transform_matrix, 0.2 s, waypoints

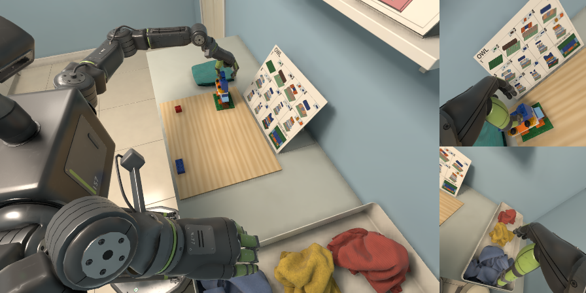R 370 -261 414, 0 0 -100, 100 0 0, 96, tips 15 -12 123, 21 106 124, 4 106 125, -13 107 122, -28 104 102. L 531 509 193, 1 -1 -100, -100 -3 -1, 42, tips 15 -18 124, 24 -75 125, 7 -75 125, -10 -40 66, -22 -39 59. Base. Camera 377 -349 820, 7 59 -80, 99 -16 -3
right matrix: 0.000 1.000 -0.001 0.370 1.000 0.000 0.001 -0.261 0.001 -0.001 -1.000 0.414; gripper: 0.096; thumb: 0.015 -0.012 0.123; index: 0.021 0.106 0.124; middle: 0.004 0.106 0.125; ring: -0.013 0.107 0.122; little: -0.028 0.104 0.102
left matrix: 0.029 -1.000 0.007 0.531 -1.000 -0.029 -0.010 0.509 0.011 -0.007 -1.000 0.193; gripper: 0.042; thumb: 0.015 -0.018 0.124; index: 0.024 -0.075 0.125; middle: 0.007 -0.075 0.125; ring: -0.010 -0.040 0.066; little: -0.022 -0.039 0.059
base: 0.000 0.000 0.000

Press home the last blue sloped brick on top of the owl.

right matrix: 0.000 1.000 0.000 0.371 1.000 0.000 0.002 -0.261 0.002 0.000 -1.000 0.414
left matrix: 0.023 -1.000 0.003 0.546 -1.000 -0.023 -0.006 0.507 0.006 -0.003 -1.000 0.194; gripper: 0.041; thumb: 0.015 -0.019 0.124; middle: 0.007 -0.076 0.125; ring: -0.010 -0.040 0.065
